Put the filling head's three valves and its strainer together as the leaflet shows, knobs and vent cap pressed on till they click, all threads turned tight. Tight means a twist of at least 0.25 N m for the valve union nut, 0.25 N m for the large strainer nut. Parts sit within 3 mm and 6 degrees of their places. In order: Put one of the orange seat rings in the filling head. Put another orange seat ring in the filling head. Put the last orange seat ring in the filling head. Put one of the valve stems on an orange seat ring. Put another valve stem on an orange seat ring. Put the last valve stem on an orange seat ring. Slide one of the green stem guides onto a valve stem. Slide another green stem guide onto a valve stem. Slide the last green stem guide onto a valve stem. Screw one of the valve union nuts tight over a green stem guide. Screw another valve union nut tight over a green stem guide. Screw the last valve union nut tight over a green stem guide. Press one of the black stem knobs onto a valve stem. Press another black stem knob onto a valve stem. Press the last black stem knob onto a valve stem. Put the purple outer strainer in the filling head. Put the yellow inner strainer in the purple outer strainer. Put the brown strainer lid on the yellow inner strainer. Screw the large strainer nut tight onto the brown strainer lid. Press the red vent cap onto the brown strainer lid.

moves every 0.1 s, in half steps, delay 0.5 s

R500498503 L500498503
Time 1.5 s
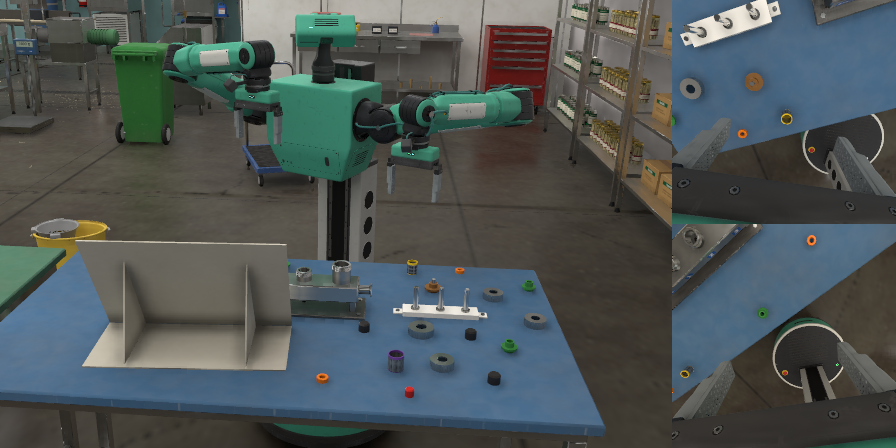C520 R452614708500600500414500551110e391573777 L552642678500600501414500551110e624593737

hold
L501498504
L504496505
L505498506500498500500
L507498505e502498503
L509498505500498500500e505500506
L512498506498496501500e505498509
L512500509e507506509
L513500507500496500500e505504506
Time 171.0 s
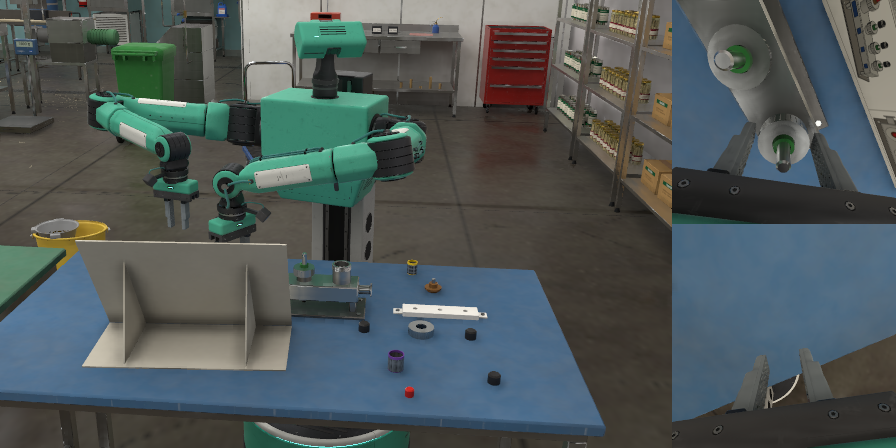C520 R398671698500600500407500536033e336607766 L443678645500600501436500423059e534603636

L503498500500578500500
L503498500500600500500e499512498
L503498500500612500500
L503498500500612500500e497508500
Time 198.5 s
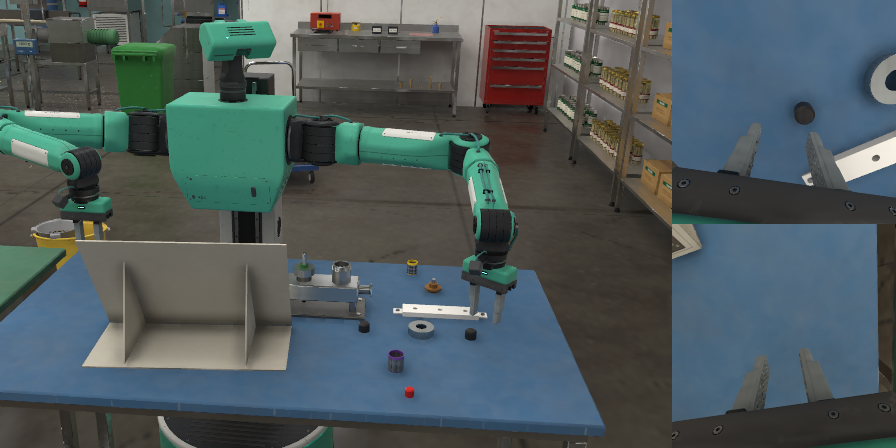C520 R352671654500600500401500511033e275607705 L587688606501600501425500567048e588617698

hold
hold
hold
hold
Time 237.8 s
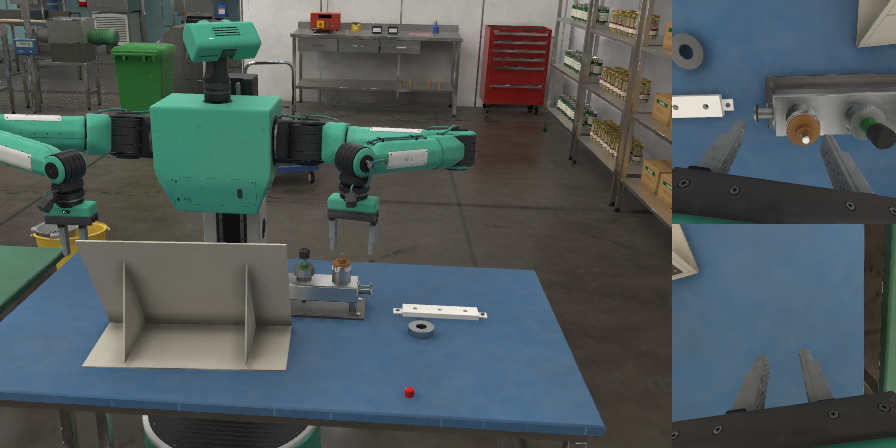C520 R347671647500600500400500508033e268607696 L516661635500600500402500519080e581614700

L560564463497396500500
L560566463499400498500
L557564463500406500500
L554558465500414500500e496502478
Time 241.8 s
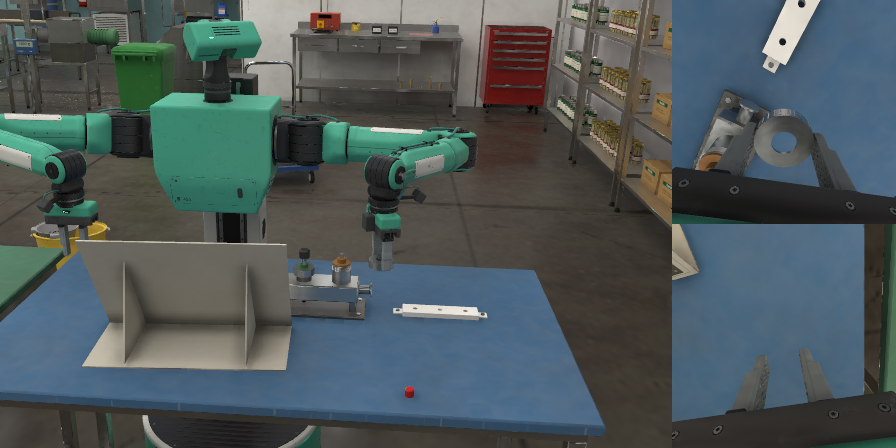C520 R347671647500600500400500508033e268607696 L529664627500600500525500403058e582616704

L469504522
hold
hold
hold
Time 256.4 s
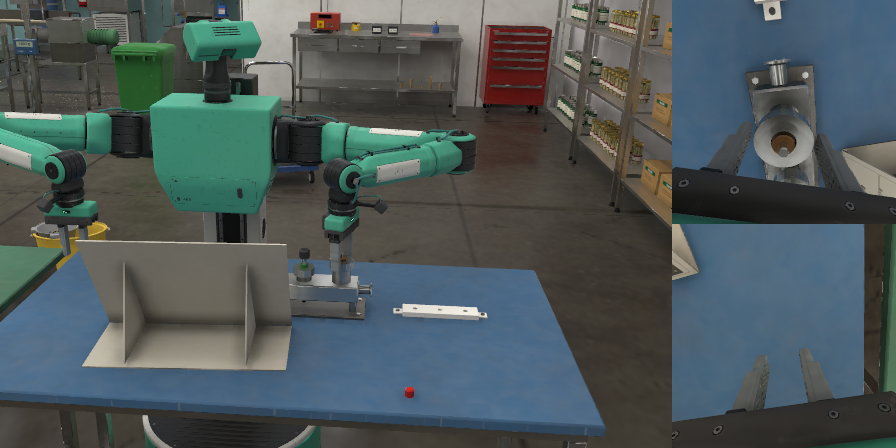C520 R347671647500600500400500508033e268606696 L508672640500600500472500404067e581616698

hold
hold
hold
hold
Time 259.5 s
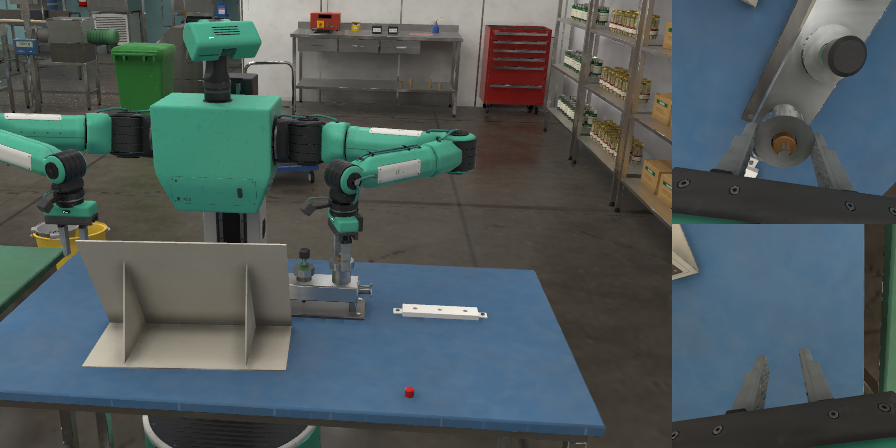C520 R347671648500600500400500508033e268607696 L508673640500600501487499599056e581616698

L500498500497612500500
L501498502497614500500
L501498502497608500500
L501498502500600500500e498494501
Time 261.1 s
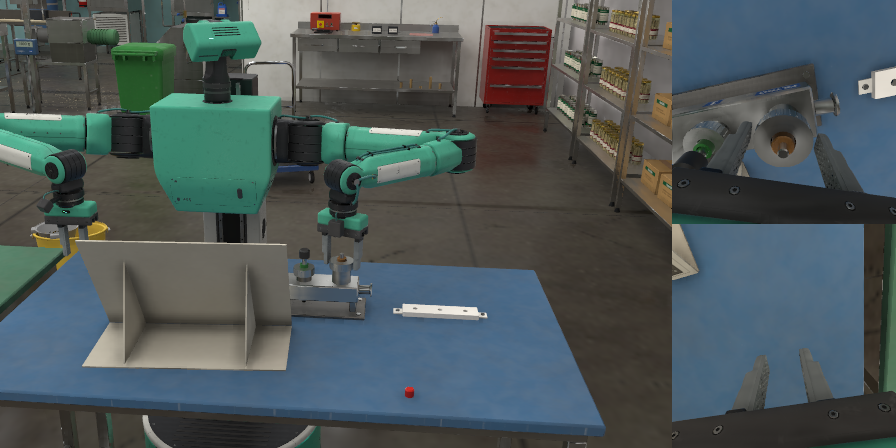C520 R347671647500600500400500508033e268606696 L508673640500600500589500455067e581615698

L500498503498390501500
L500498503498384501500
L500498503500382500500
Re502500499 L500500503500380500500e498494494
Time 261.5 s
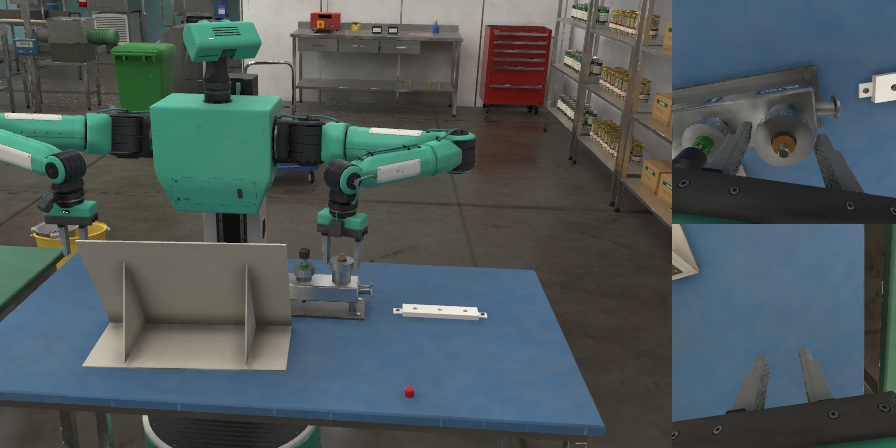C520 R347671647500600500400500508033e268606696 L508673640500600500594500465067e581615698

L500498500500382500500
L500496500500382500500
L500498503500382500500
L500500503500382500500
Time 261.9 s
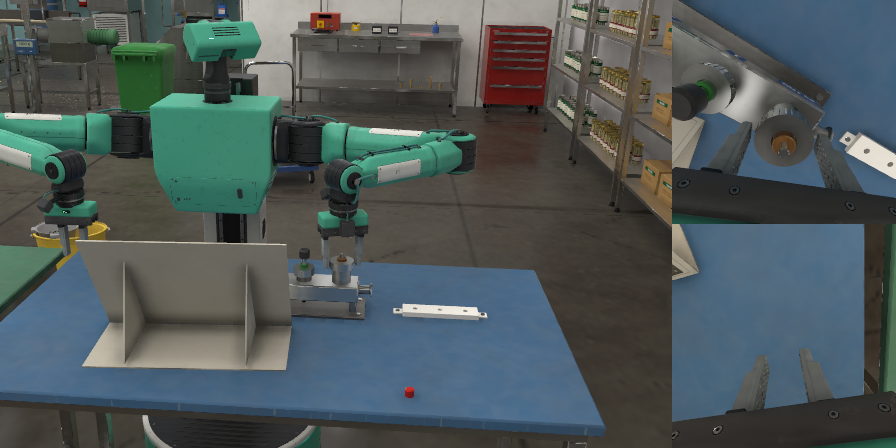C520 R347671647500600500400500508033e268606696 L508673640500600500593500538067e581616699

L500500503498384501500
L498498501498382501500e498494497
L500498503501380502500
L500498503501382502500
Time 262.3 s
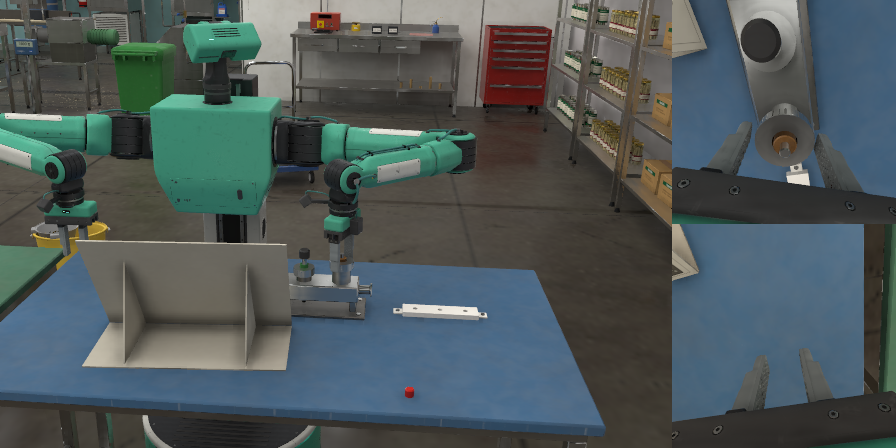C520 R347671647500600500400500508033e268606696 L508673640500600500531500595067e581615698

L500500503500386500500
L498498501498392501500
L500498503498406501500
L501498502500442500500
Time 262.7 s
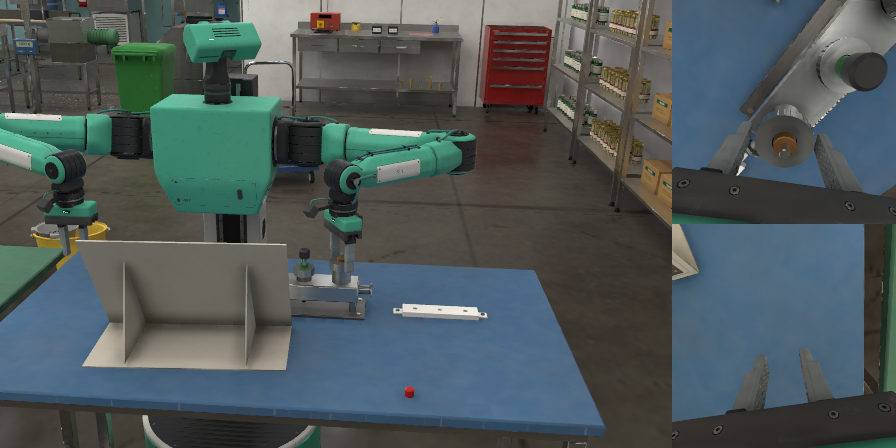C520 R347671647500600500400500508033e268606696 L508673640500600500448501585067e581616698

hold
L498498501500496500500
hold
hold
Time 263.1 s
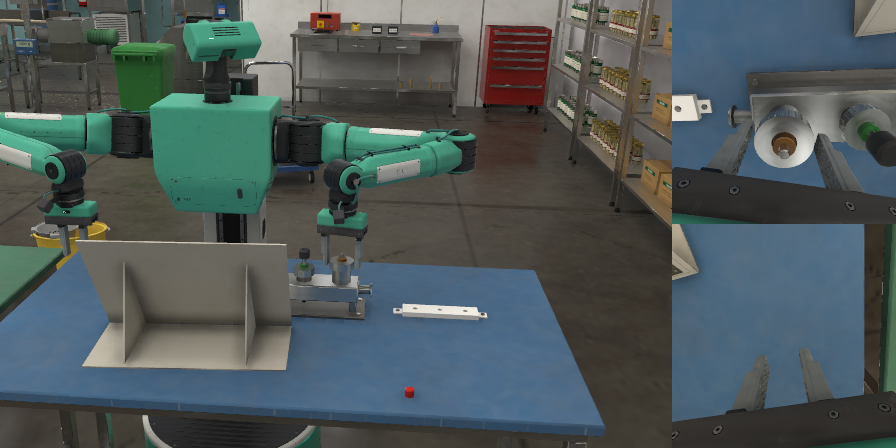C520 R347671647500600500400500508033e268606696 L508673640500600500401500510067e581616699

L500498503500502500475
hold
L501498502500500500500
hold
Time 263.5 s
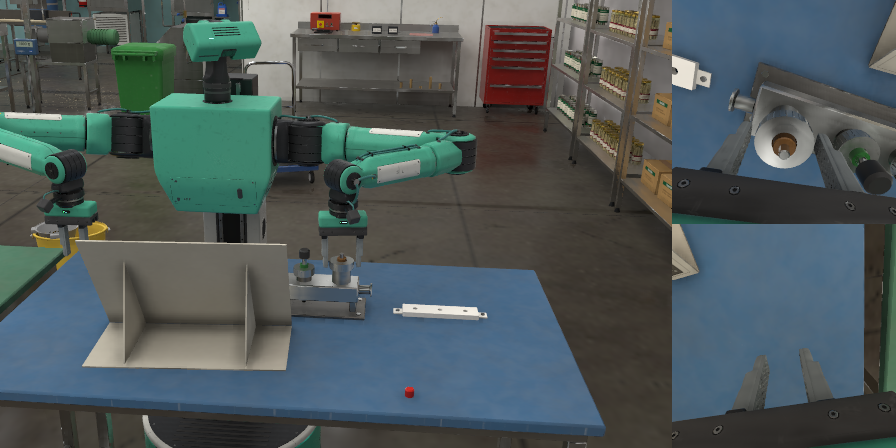C520 R347671647500600500400500508033e268606696 L508673640500600500400500493067e581616698

hold
hold
L500498503500506500500
L500498503500532500500
L500500503500564500500
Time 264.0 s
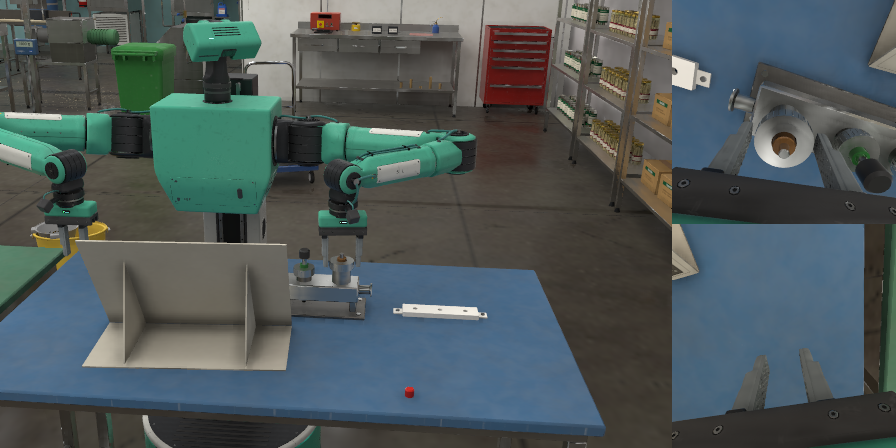C520 R347671647500600500400500508033e268606696 L508673640500600500400500494056e581616698

L500500503500588500500e498494501
L501500502500606500500
L501500502499612498500
L501500502499614498500
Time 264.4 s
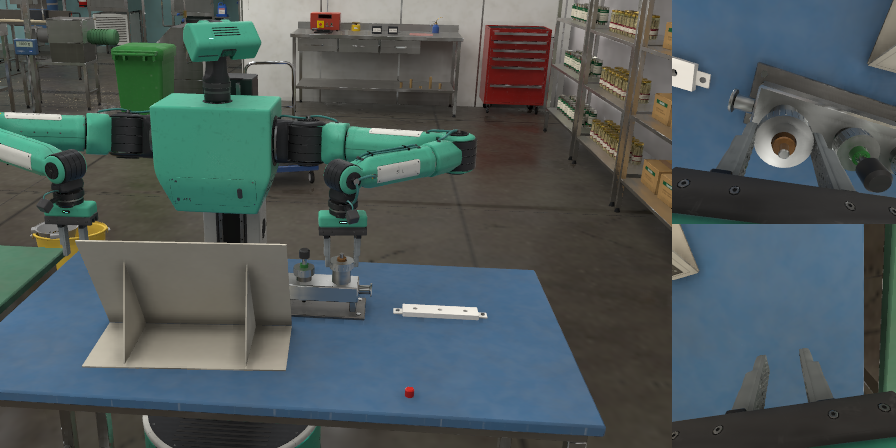C520 R347671647500600500400500508033e268606696 L508673640500600500400500498056e581616698

L501500502499614498500
L501500502499612498500
L501498502499612498500
L501498502499612498500e499496498
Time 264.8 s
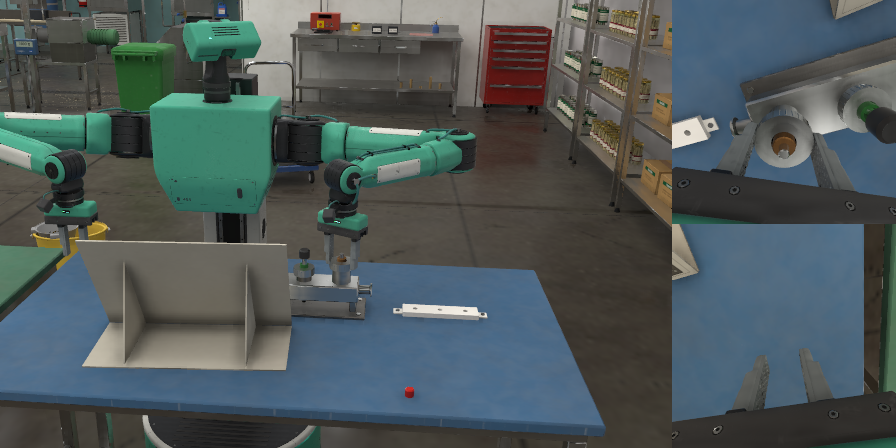C520 R347671647500600500400500508033e268606696 L508673640500600500420500560056e581615698

Re502510496 L501498502499614498500
L501498502499614498500
L501498502499612498500
L501498502499614498500
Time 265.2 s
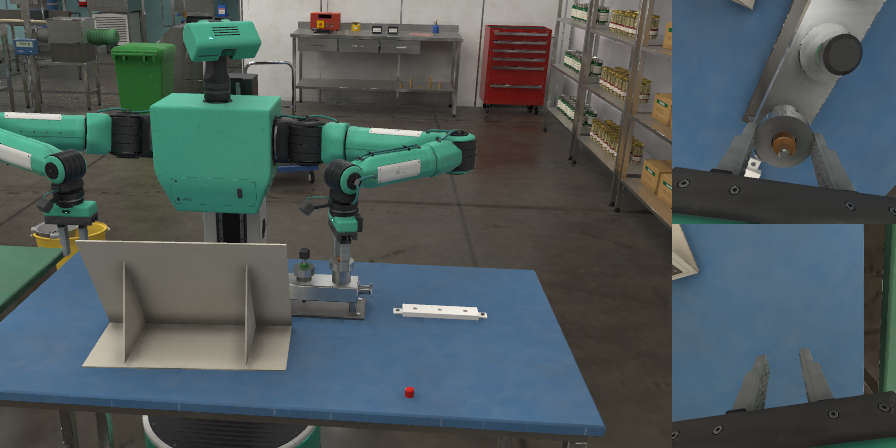C520 R347671647500600500400500508033e268606696 L508673640499600500490500599056e581616698

Re502500499 L500498500497612500500e500494497
L500498500497608500500
L500498500497588500500
L500498500497564500500
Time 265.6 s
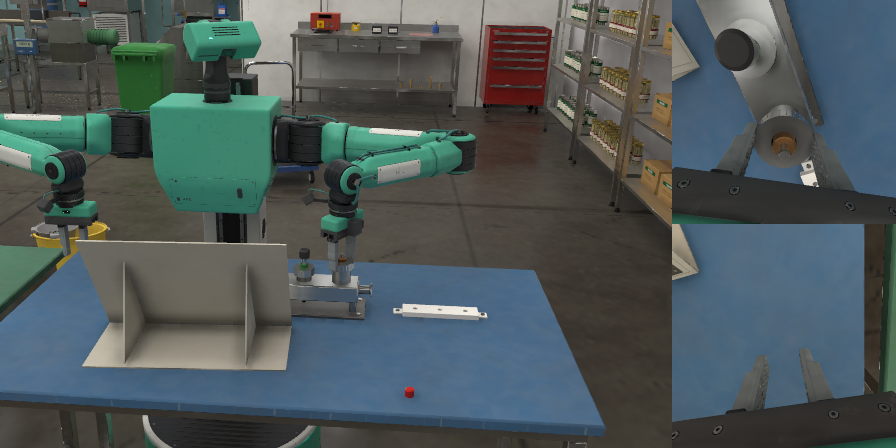C520 R347671647500600500400500508033e268607696 L508673640499600501567500575056e581616698

L500498500497550500500
L500498500497544500500
L500498500499530498500
hold
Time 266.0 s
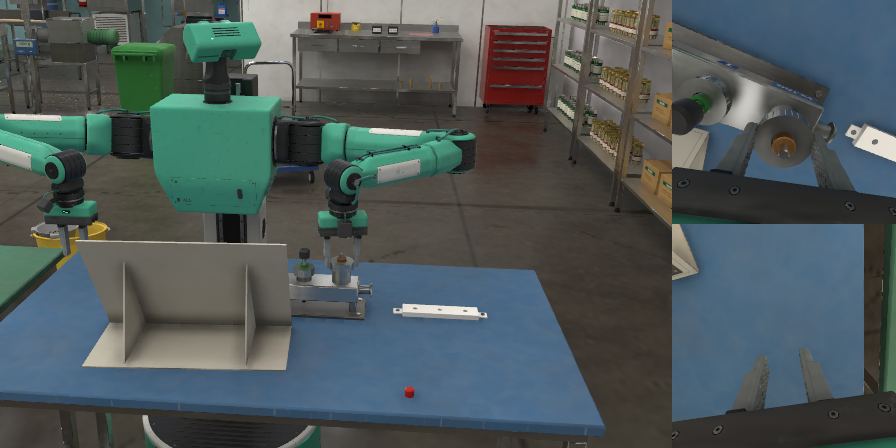C520 R347671647500600500400500508033e268607696 L508673640500600501600500505056e581615698

L501498502500508500500
hold
hold
L501498502500504500515
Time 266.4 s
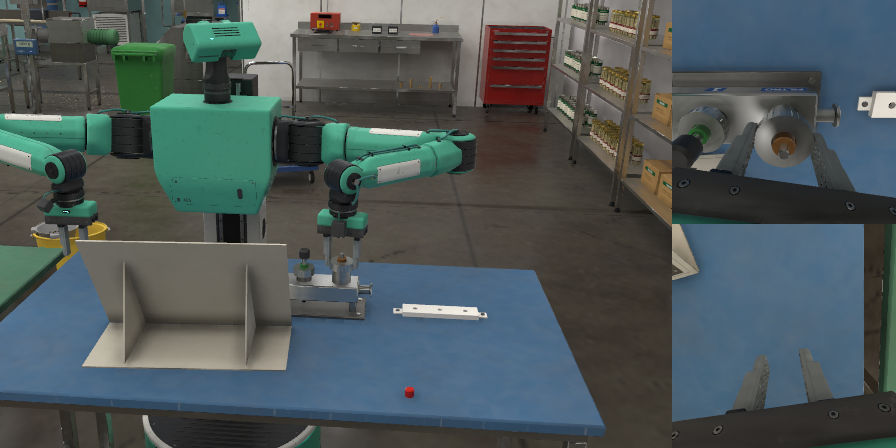C520 R347671647500600500400500508033e268607696 L508673640500600500596500473056e581616698

hold
hold
hold
L500494503500498500500
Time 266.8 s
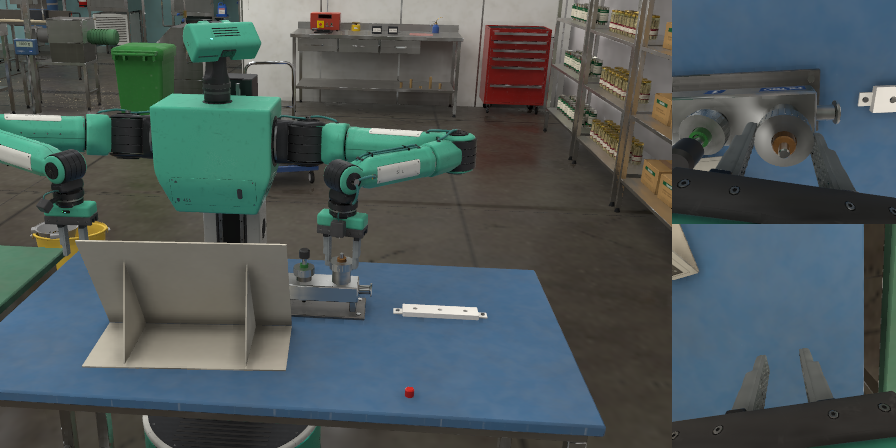C520 R347671647500600500400500508033e268607696 L508673640500600500595500470056e581616698

L500470497500478500500
L505446486500454500500
L517446454500438500500
L528464419500430500500e489484463
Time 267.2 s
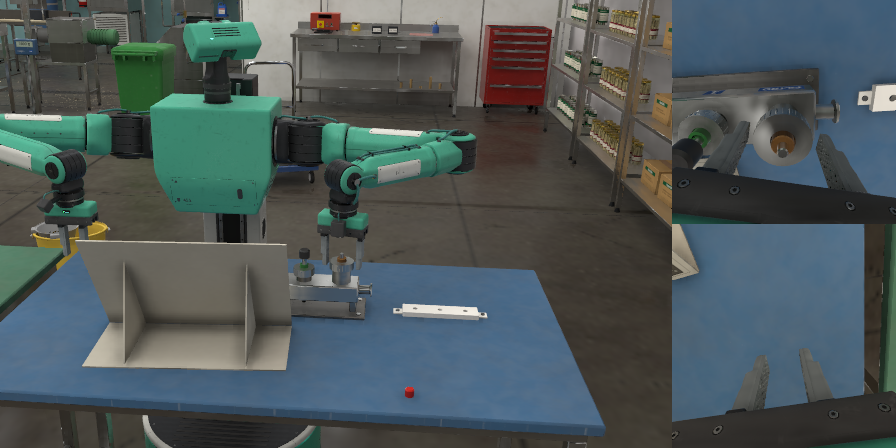C520 R347671647500600500400500508033e268607696 L508673640500600500595500469071e581616698

L536494400500422500500e483488452
L535520396500418500500e482490451
L537534398500412500500
L537532398497410500500
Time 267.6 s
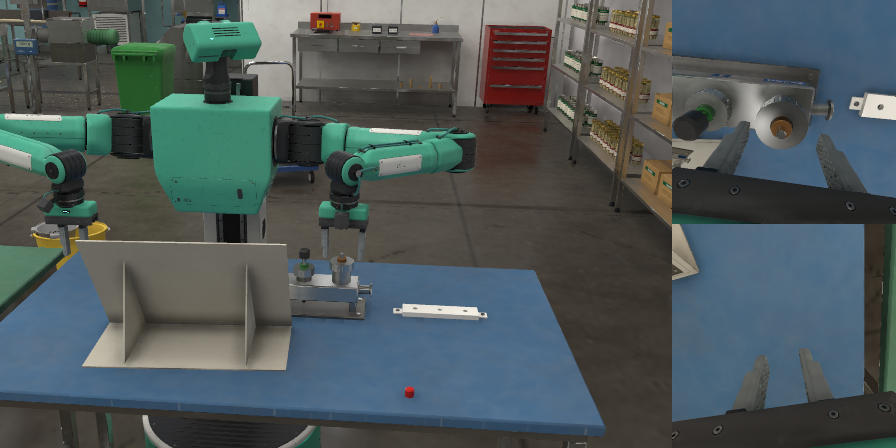C520 R347671647500600500400500508033e268607696 L509666637500600500600500490071e580615698

L538534399499408498500
L537534398499406498500
L537536395499404498500
L535536396497406500500e459502435
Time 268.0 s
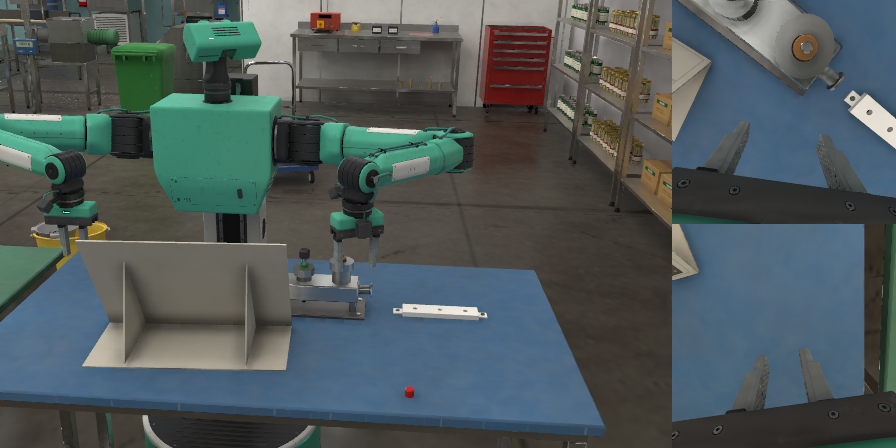C520 R347672647500600500400500508033e268607696 L517666616499600501589500546071e577612689

L537536398497408500500
L538534396497410500500
L537536398499416498500
L535536399499420498500
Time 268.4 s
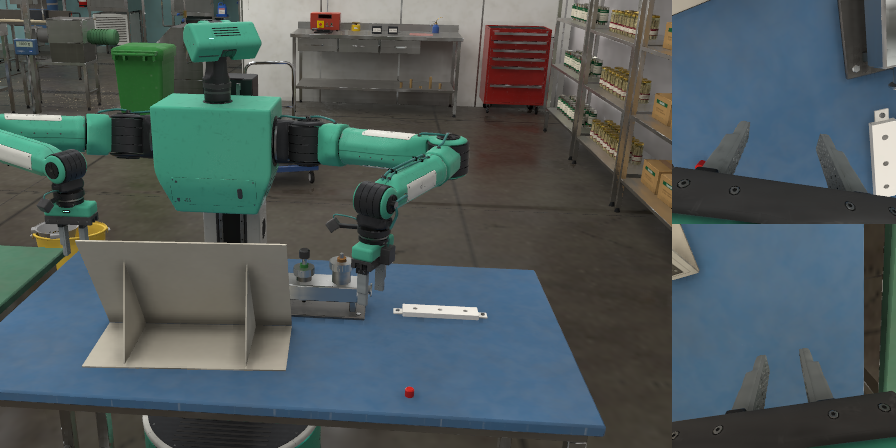C520 R347671647500600500400500508033e268607696 L525674595500600501540499592071e572613677

L535540402499426498500
L532540408499434498500e405524422
L526536429497448500500
L515524455497468500500
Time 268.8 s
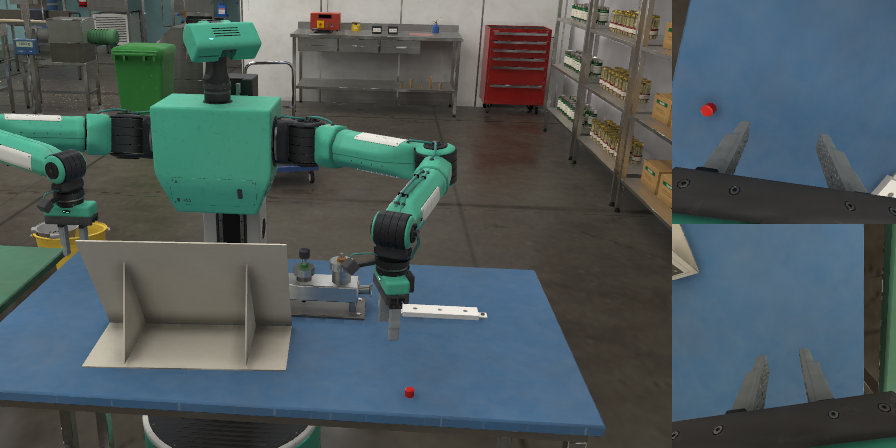C520 R347671647500600500400500508033e268607696 L533681573499600501475499597071e563615663

L510514480499484498500
hold
hold
hold
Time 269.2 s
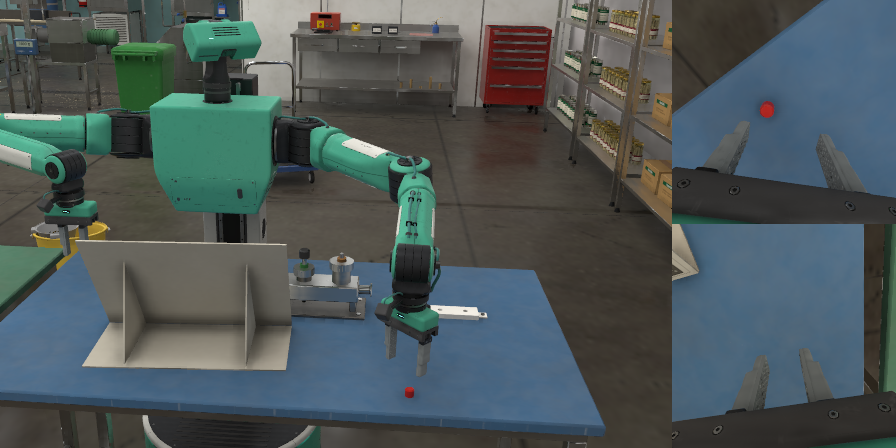C520 R347671647500600500400500508033e268607696 L540690553499600501430499572071e546620647

hold
hold
L498498504
hold
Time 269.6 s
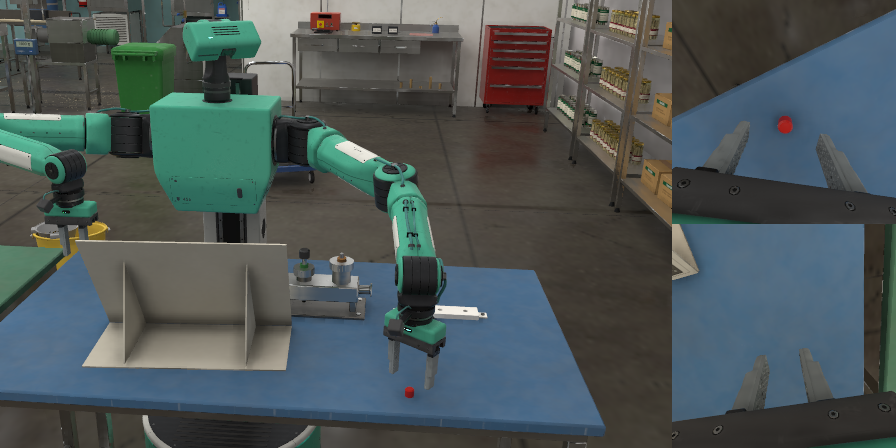C520 R347671647500600500400500508033e268606696 L542692549500600501423499564071e538623641

hold
hold
L498518504500500500469
L499536506
L499540506
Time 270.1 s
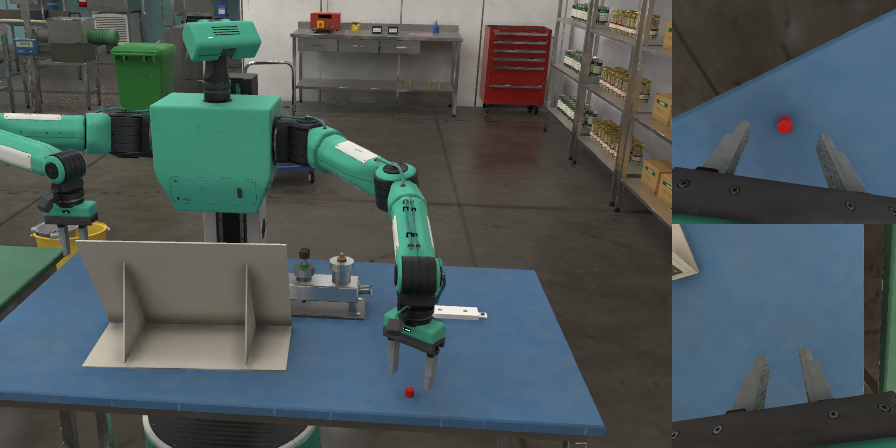C520 R347671647500600500400500508033e268606696 L541692549500600500423500564071e538622641

L500528503
L500516503
hold
hold
hold
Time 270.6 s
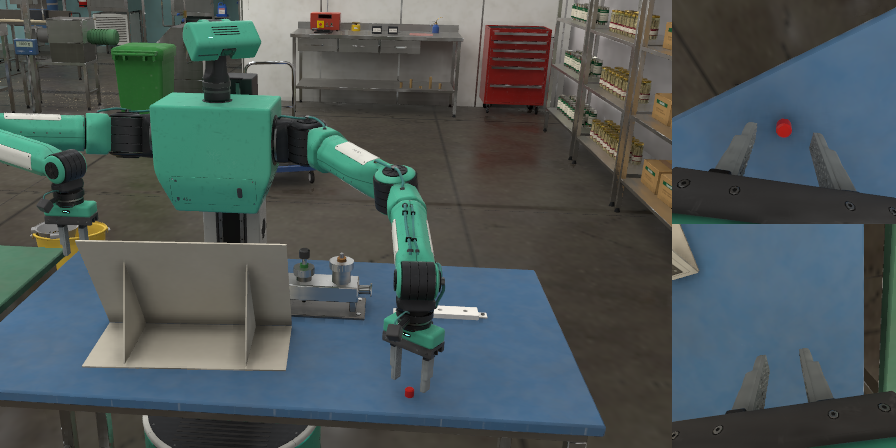C520 R347671647500600500400500508033e268606696 L541696549500600500423500564046e538625641

hold
L500496503500500500460
hold
L498498504
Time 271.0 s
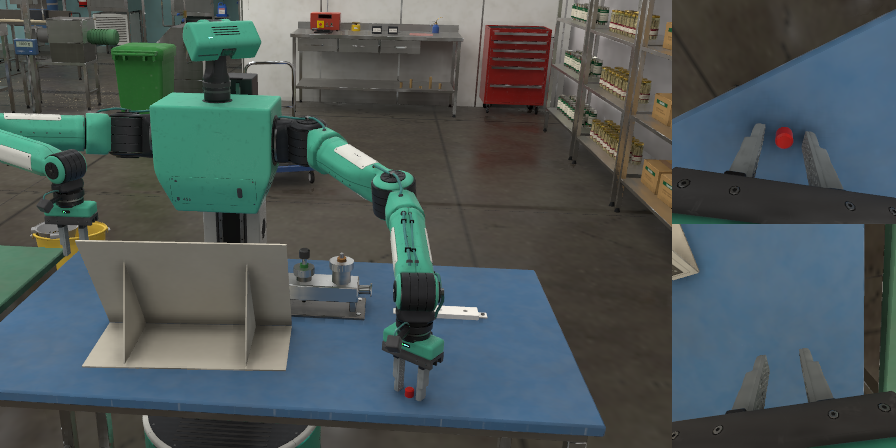C520 R347671647500600500400500508033e268606696 L541701549500600500423500564040e537627641

hold
L501494504
L499480506
L495462514
L487444538
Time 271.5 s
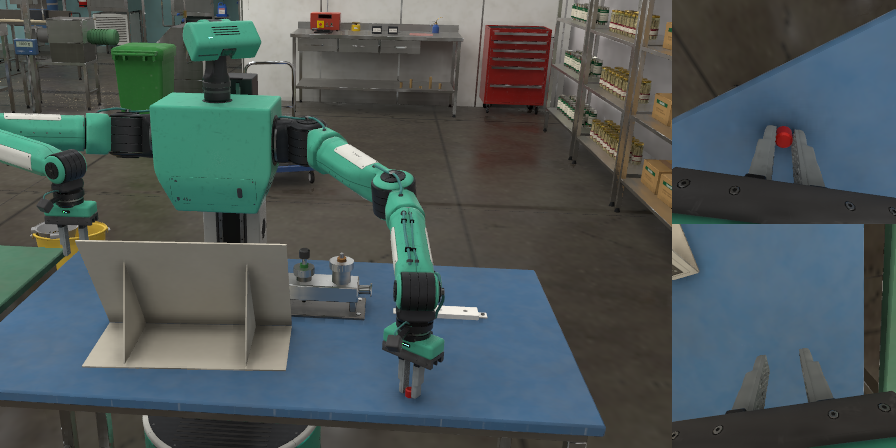C520 R347671647500600500400500508033e268606696 L541701549500600501423500564017e537627641

L478436566e576458555
L471438586e582456565
L467448594e570466567
L467450597
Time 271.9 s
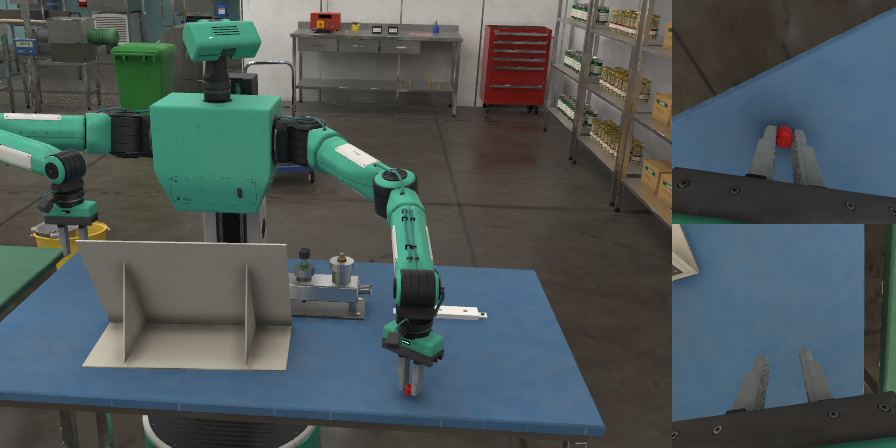C520 R347671647500600500400500508033e268606696 L541698550500600500423500564017e538626641

L466454596
L466454596
L464454597500500500500
L467452597
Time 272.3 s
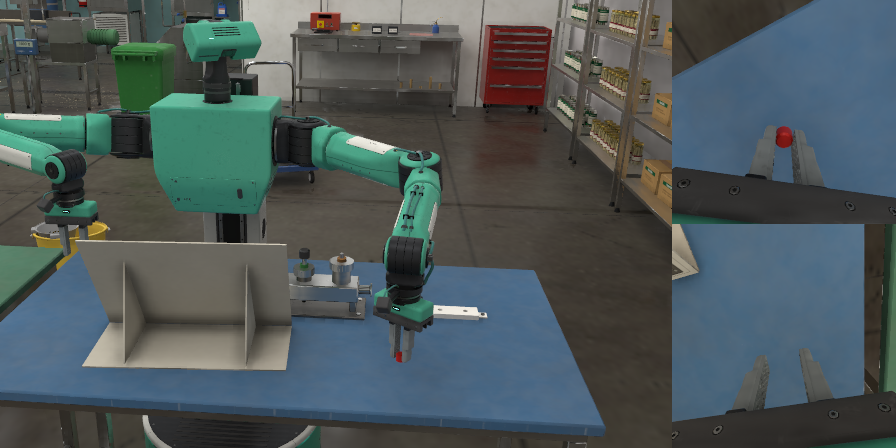C520 R347671648500600500400500508033e268607696 L536686563500600499423501564017e553618652

L467452597e532484554
L466454596
L464454597
L466454596
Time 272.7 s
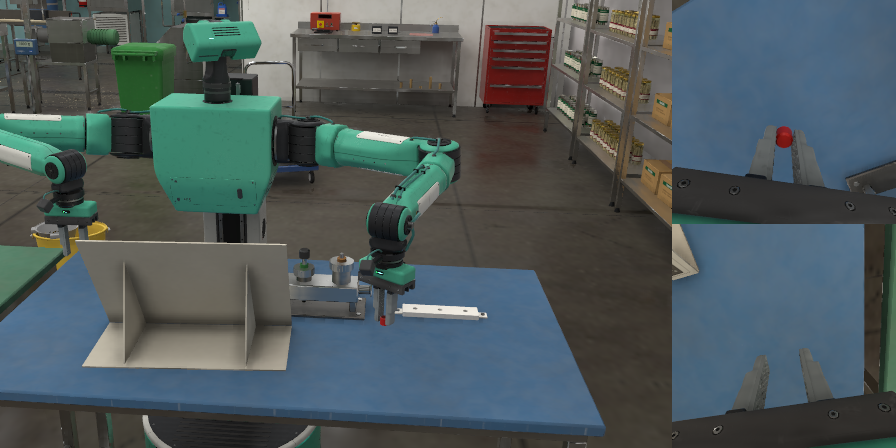C520 R347671647500600500400500508033e268607696 L529677582500600500423500564017e565614667

L467454597
L465456598
L465460598
L466472596
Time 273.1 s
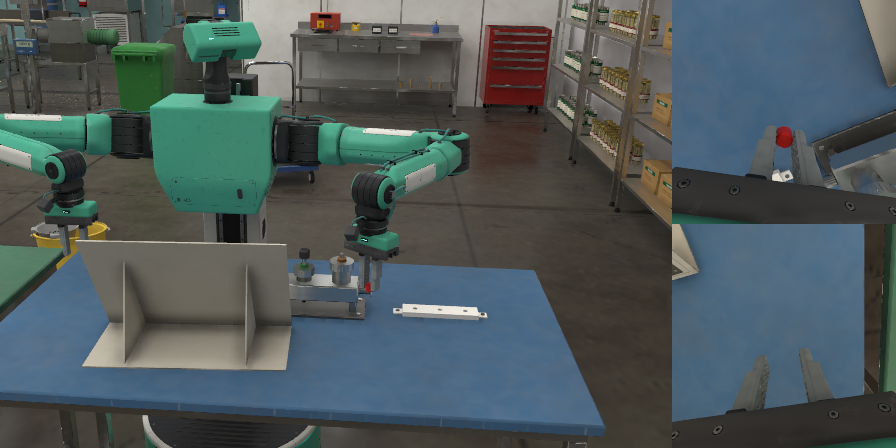C520 R347671647500600500400500508033e268607696 L522667602500600499423501564017e573611679

L468486592
L474500571
L481508548
L490506523
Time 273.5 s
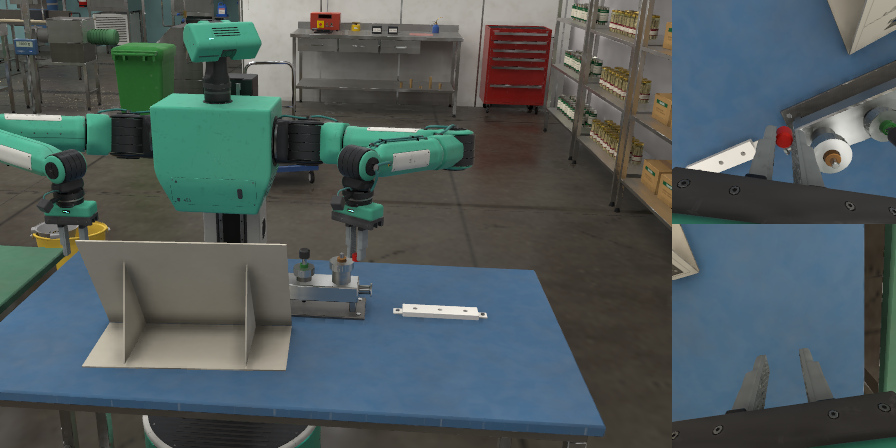C520 R347671647500600500400500508033e268607696 L515658622500600499423501564017e578611690

L497502510
hold
hold
L498518501
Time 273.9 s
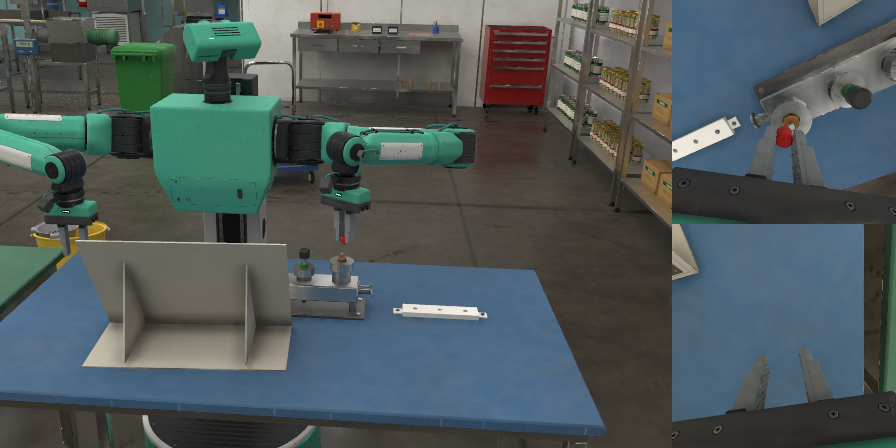C520 R347671648500600500400500508033e268607696 L509656638500600499423500564017e580612697

L497536500e498498497
L498542501
L498534501
L498528504
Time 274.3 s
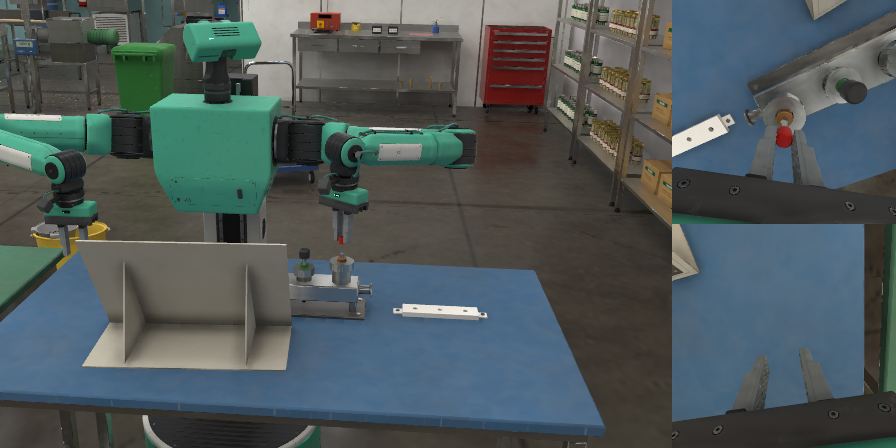C520 R347671647500600500400500508033e268607696 L508657640500600500423500564017e580613698

L500520503
L498514501
L498514501
hold
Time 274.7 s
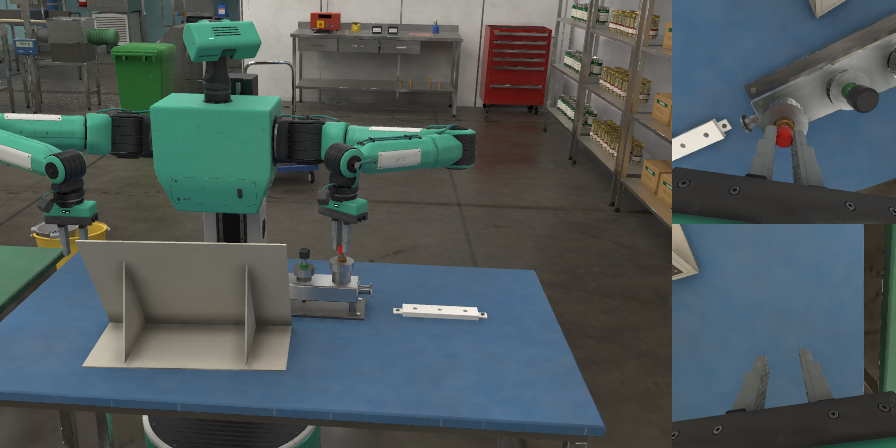C520 R347671647500600500400500508033e268607696 L508664640500600500423500564017e580613698

hold
L500502503
L500494503
L500492503
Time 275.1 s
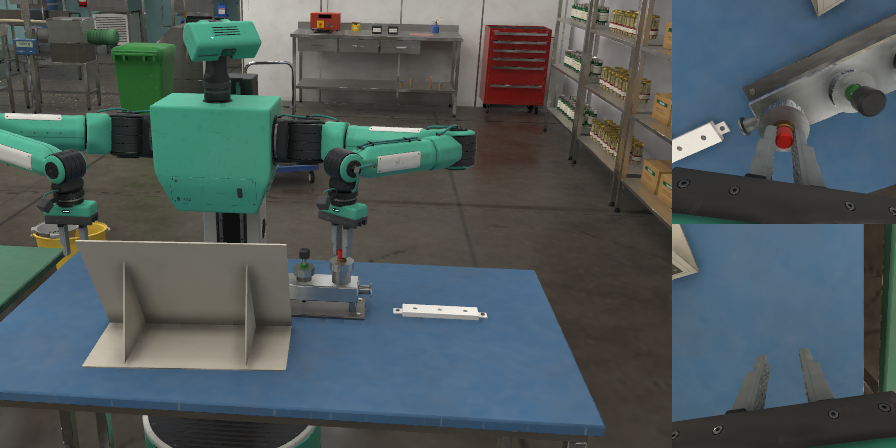C520 R347671648500600500400500508033e268607696 L508666640500600499423501564017e581614698

hold
hold
hold
L498492501500500500524
hold
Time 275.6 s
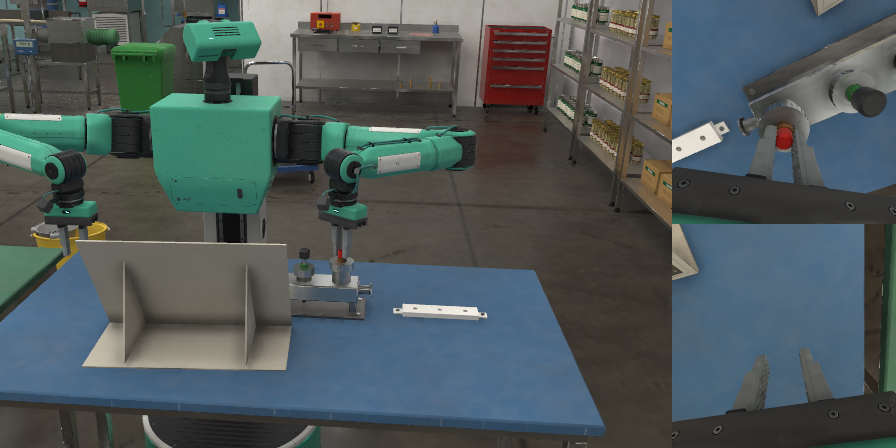C520 R347672647500600500400500508033e268607696 L508666640500600500423500564017e581614698

hold
hold
L502496503
L511474511
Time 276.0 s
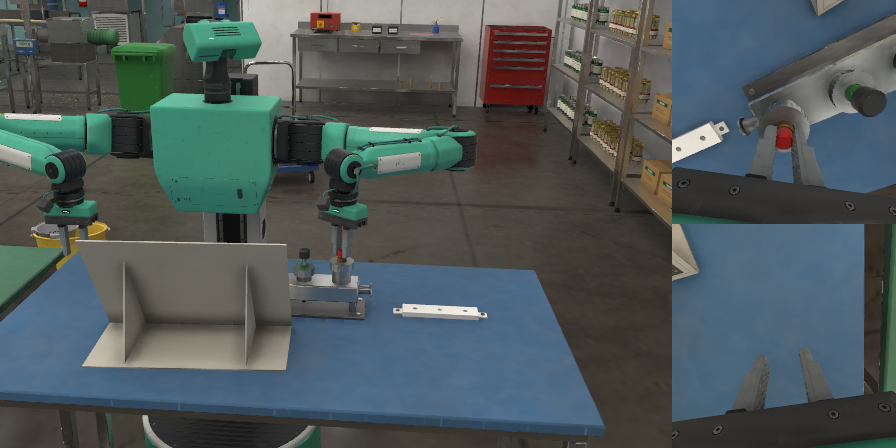C520 R347671647500600500400500508033e268607696 L508666640500600500423500564017e581614699

L524450524
L543438542
L562436556
L572440566
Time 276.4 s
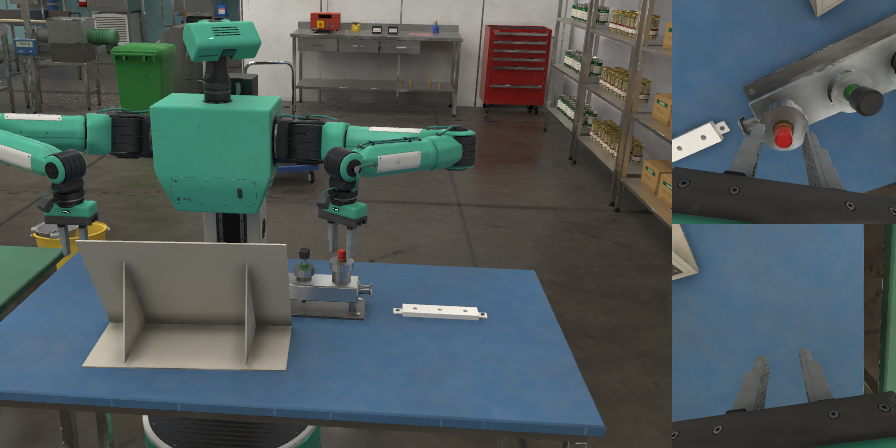C520 R347671647500600500400500508033e268607696 L508665640500600500423500564041e581613698

L576448568
L576462568
L573476564e496542589
L556494552e494532573
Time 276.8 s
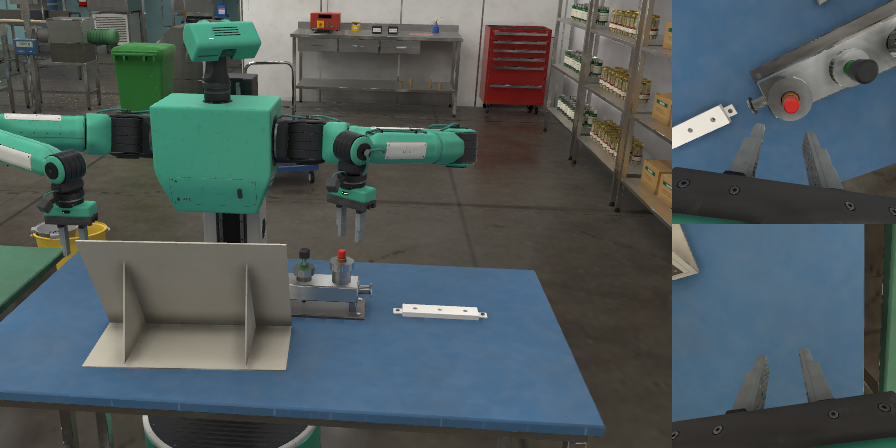C520 R347671647500600500400500508033e268607696 L514655646499600499423500564041e582614706

L537506534e494512553
L519508518e496498531
L506502508500500497500
hold
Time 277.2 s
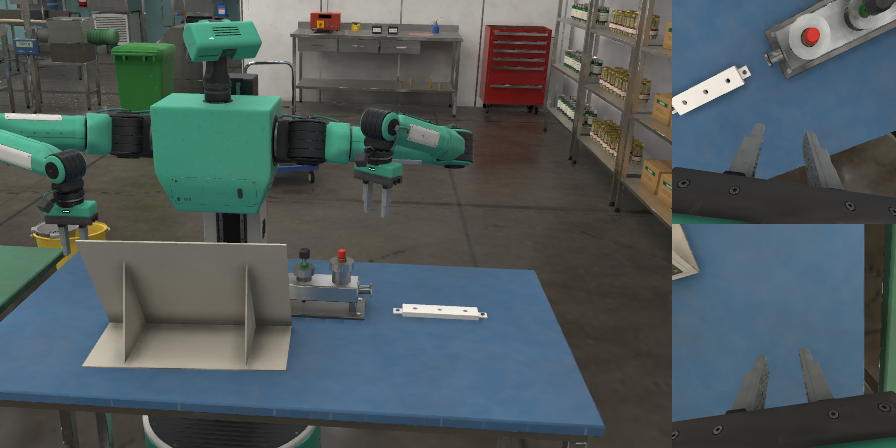C520 R347671647500600500400500508033e268607696 L530645660499600499423500564041e584621727

hold
hold
hold
hold
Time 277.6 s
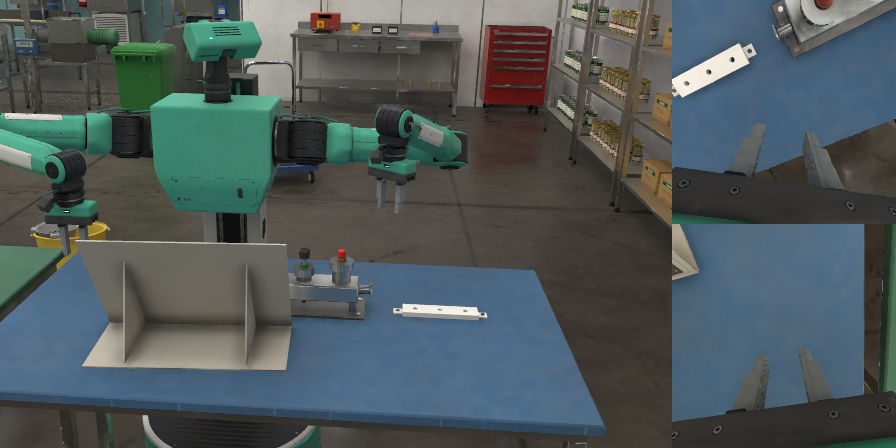C520 R347671647500600500400500508033e268607696 L537646666499600500423500564041e583625740

hold
hold
hold
hold
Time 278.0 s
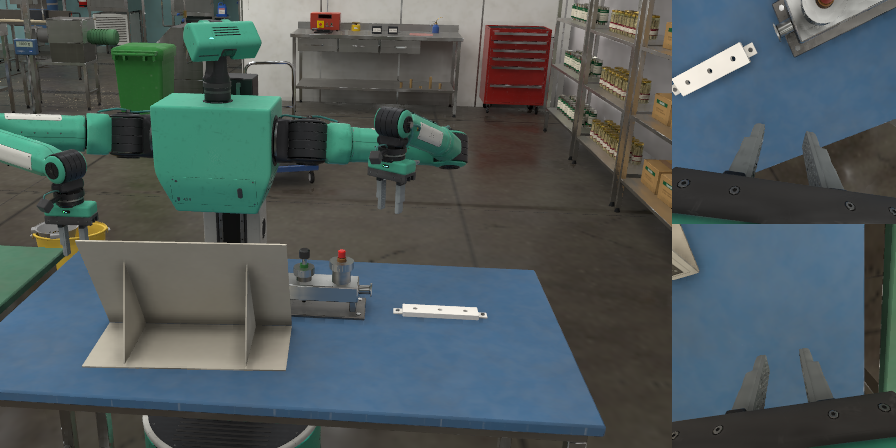C520 R347671647500600500400500508033e268607695 L537646666500600500423500564041e583625740

hold
hold
hold
hold
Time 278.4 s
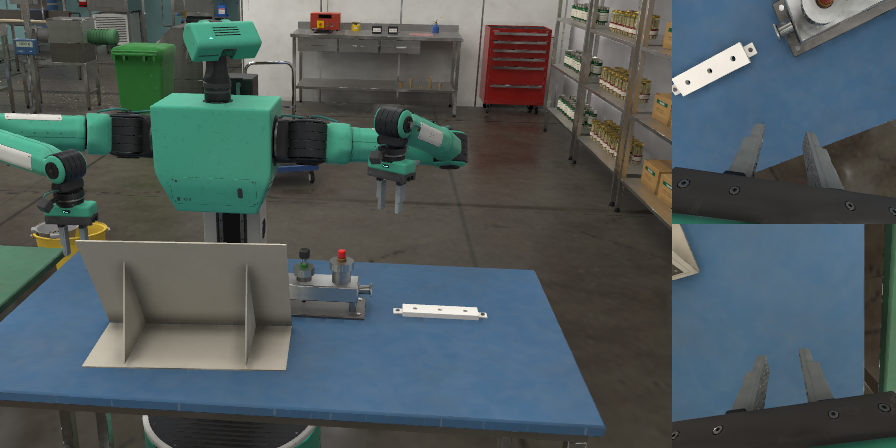C520 R347671647500600500400500508033e268607695 L537646666500600500423500564041e583625740

done
